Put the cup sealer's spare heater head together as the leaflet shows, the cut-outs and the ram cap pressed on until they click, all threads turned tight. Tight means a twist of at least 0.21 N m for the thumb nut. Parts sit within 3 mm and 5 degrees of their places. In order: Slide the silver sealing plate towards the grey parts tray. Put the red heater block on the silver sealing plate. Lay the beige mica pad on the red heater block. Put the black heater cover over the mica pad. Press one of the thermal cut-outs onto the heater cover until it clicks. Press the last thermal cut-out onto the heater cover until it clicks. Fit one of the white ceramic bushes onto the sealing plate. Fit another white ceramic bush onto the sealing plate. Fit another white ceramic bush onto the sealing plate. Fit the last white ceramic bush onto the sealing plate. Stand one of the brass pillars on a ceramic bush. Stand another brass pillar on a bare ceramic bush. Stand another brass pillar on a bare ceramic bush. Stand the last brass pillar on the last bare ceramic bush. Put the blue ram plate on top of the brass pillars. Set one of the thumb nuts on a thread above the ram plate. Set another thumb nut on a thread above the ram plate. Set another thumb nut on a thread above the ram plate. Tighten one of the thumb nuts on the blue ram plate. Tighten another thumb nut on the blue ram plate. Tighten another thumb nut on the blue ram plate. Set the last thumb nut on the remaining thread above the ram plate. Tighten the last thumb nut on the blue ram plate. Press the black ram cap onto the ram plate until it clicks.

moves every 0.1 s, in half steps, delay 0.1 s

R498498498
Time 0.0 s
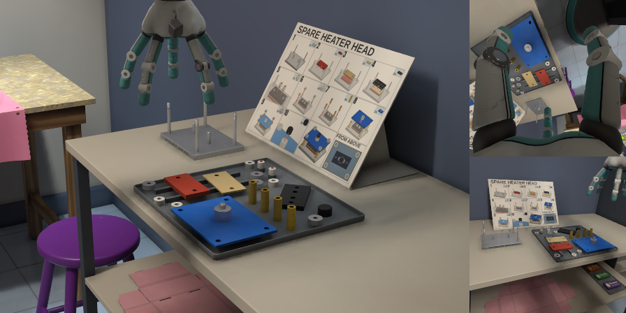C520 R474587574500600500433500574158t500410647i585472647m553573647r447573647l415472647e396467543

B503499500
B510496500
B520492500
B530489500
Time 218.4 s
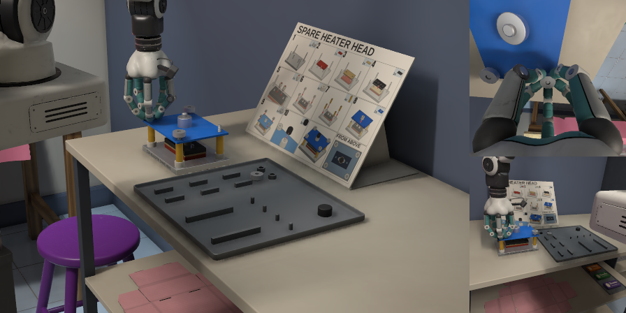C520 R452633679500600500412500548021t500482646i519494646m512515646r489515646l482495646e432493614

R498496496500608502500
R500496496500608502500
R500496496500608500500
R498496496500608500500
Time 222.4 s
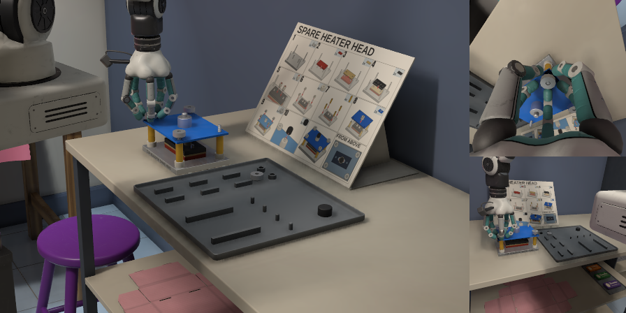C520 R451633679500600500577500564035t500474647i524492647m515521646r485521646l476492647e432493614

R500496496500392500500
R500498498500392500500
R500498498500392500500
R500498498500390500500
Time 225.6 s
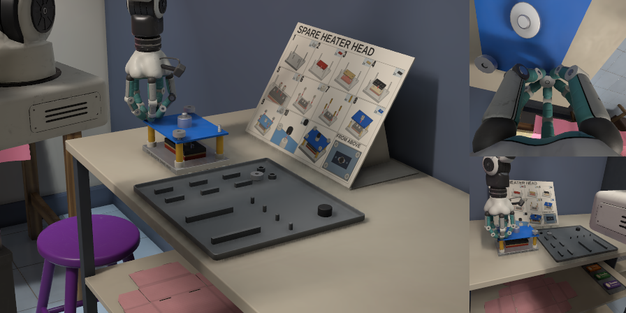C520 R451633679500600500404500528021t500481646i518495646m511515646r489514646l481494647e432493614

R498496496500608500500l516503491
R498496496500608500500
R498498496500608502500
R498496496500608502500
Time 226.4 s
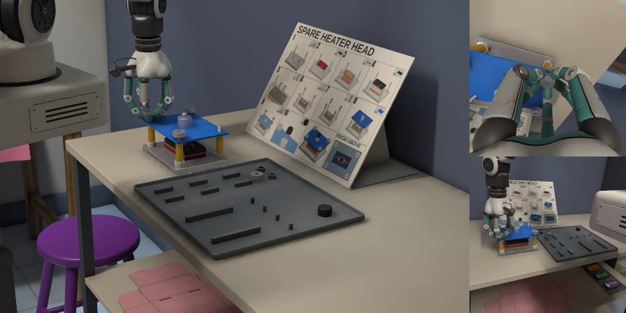C520 R452633679500600500531500595021t500481646i517495646m511515646r489514646l481494646e432493614

R498496496500608502500
R498498496500608500500
R498498496500608500500
R498496496500608500500
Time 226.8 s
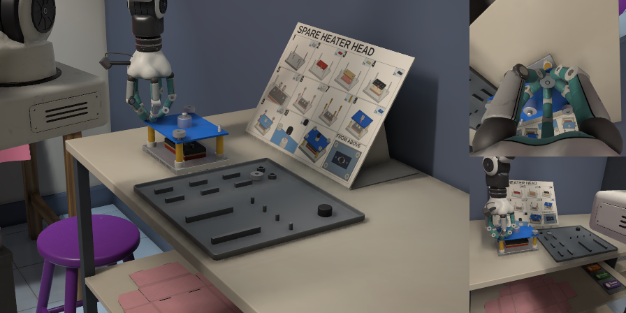C520 R452633679500600500590500544021t500481646i518495646m511515647r489515646l481495646e432493614

R498496496500610500500
R496498496500610500500m490488491l517503491
R496496496502608500500
R496496496500608500500
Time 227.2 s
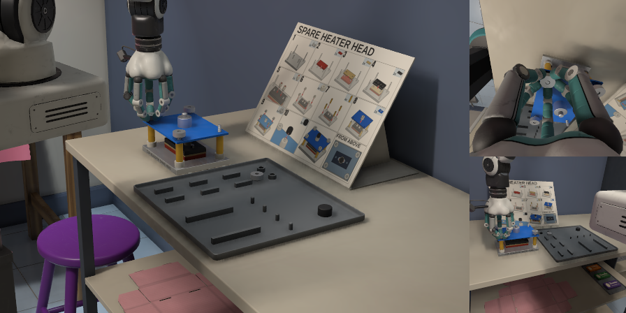C520 R452633679500600500594500465021t500481646i518495647m511515647r490515646l482495646e432493614

R498498498500608500500
R498498498500608500500
R498496498500608500500
R498496498500608502500
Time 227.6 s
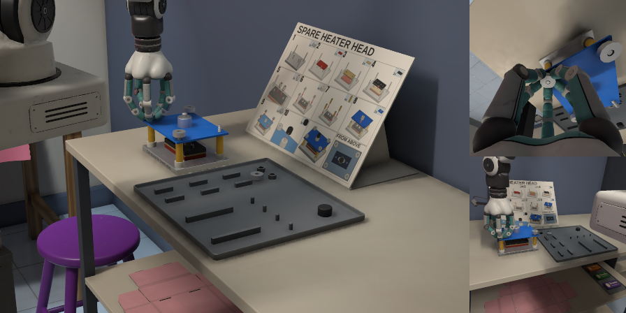C520 R452633679500600500540500408021t500481646i518495647m511515646r490515646l482495646e432493614

R498496498502602500500
R498496498500564500500
R498496498500524500500i485501493m489487491r508489493
hold
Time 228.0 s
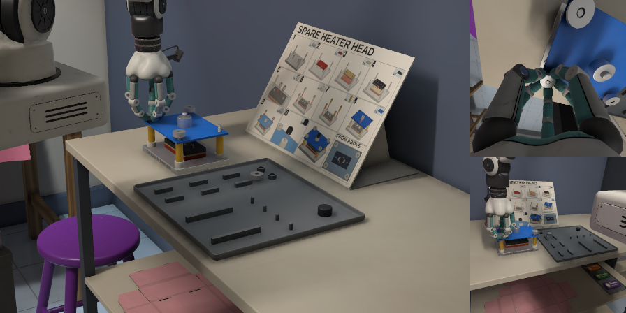C520 R452633679500600500492500400021t500481646i518495647m511515646r490515646l482495646e432493614

hold
Rt500508496i489501495m491490494r506492496l512502494
R498496498500492500500t500503499i496501499m497497498r502497499l504501498
R498496498500474500500t500499500i501500500m500501500r500501500l499500500
R498498498500452502500
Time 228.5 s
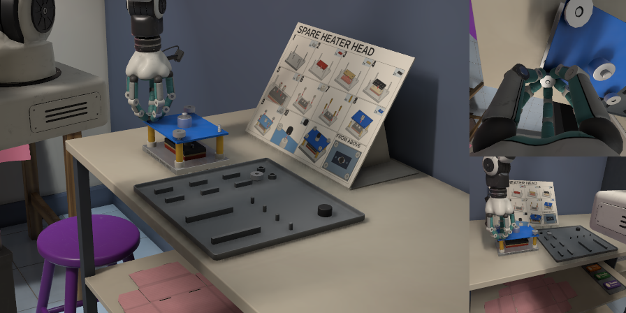C520 R451633679501600500496500400023t500480647i519495647m512516647r489515646l481494647e432493614

R498498498500424502500m500500499r500501499
R500498498500402500500t500499499i500499499m501500499r499501499l499500499
R500498498502392500500t500497499i501498499m502502499r498503499l497499500
R500498498500392500500t500495500i504496499m503504500r497505500l496498500
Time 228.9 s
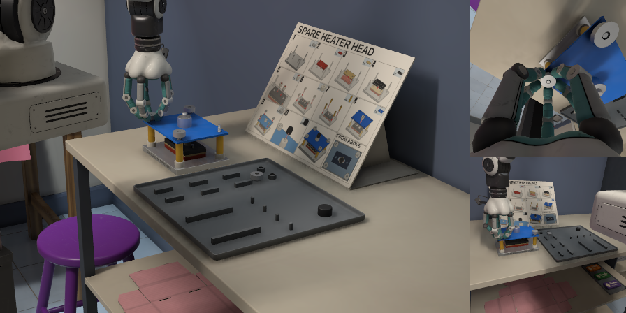C520 R451633679500600500553500415026t500479646i522495647m513517646r488516646l481494646e432493614

R500498498500392500500r497505500
R500498498500392500500i502498500r498503501l497499500
R500498496500392500500i501500500r499501501
R500496496500392500500
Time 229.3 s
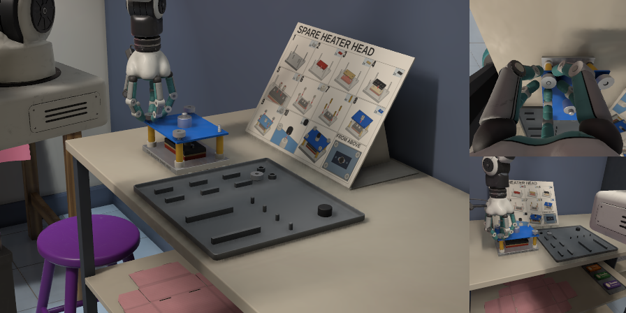C520 R451633679500600500598500479036t500474646i524492646m515521647r485521646l477493646e432493614

R500496498500392500500
R500498498500392500500m500499500
R500498498500392500500
R500498498500392500500
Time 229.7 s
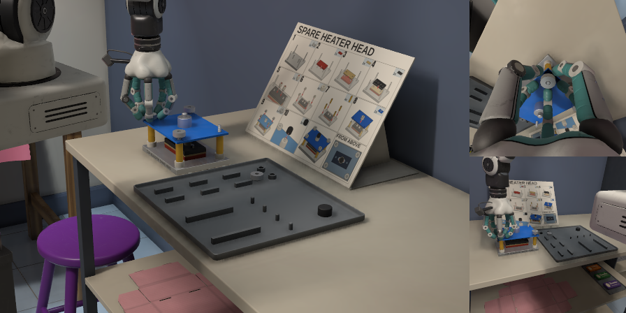C520 R451633679500600500583500556036t500474647i525492646m515521647r485521647l476493646e432493614

R500498496500392500500
R500498496500392500500
R500498498500392500500
R500498498500390500500
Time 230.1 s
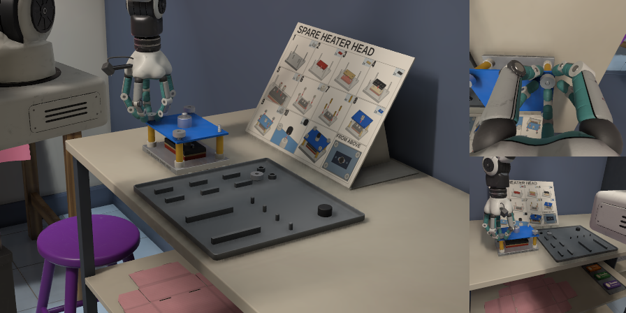C520 R451633679500600500518500598035t500474647i525492646m515520647r485521647l476493646e432493614

R500498498500390500500
R500498496500392500500
R500498496500392500500
R500498498500392500500
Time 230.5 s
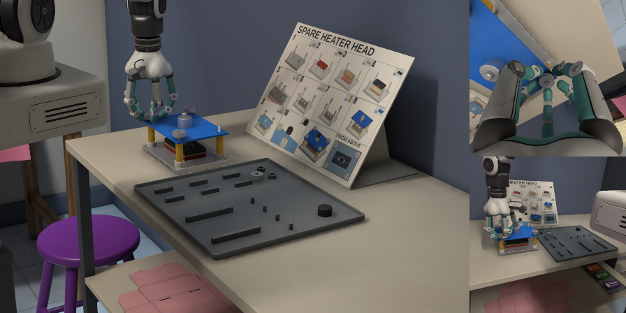C520 R451633679500600500441500581035t500474647i525492646m515520647r485521647l476493646e432493614

R500498498500392500500
R500498498500392500500
R500496498502392500500
R500496496502392500500
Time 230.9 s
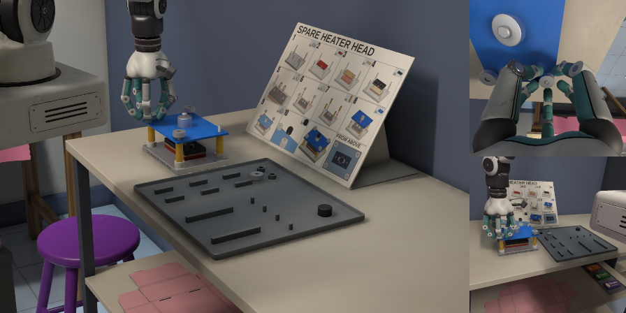C520 R451633679500600500401500513035t500474647i525492646m515520647r485521647l476493646e432493614

R500498496500392500500
R500498498500392498500
R500498498500392500500
R500498496500400500500
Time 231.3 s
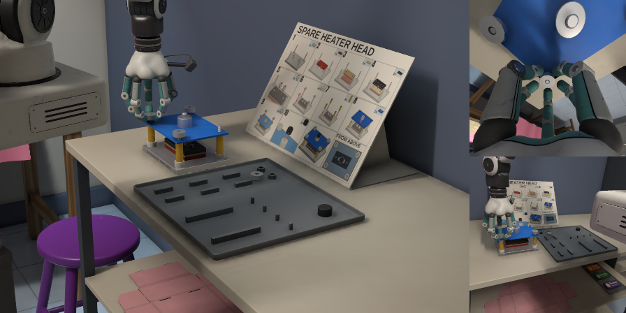C520 R451633679500600500421500438035t500474647i525492646m515520647r485521647l476493646e432493614

R500498496502436500500
R500498498502476500500
hold
hold
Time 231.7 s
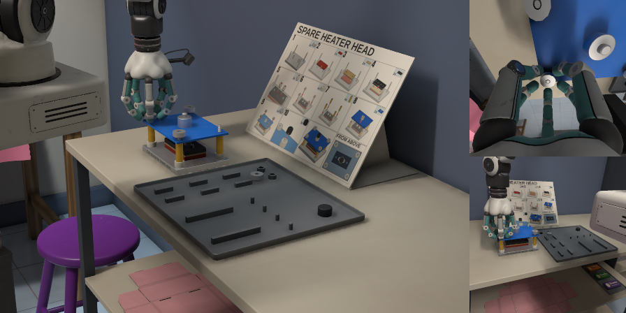C520 R451633679500600500451500413035t500474647i525492646m515520647r485521647l476493646e432493614

R500498496500502500500t500502500i499500500m499499500r501499500l501500500
R500498496500506500500t500505500i495501500m497496500r503496500l504501500
R500496498500524500500t500508500i492502500r505493500l507502500
R500496498500548500500t500505500i496502500m497496500r503496500l509502500
